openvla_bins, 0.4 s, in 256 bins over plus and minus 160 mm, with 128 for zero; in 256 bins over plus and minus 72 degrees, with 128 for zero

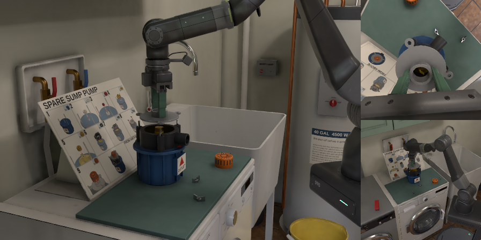R -62 -26 1263, 0 96 27, 36 25 -90, 47. Camera 530, -1 -96 -27

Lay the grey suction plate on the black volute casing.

127 131 127 128 128 128 85
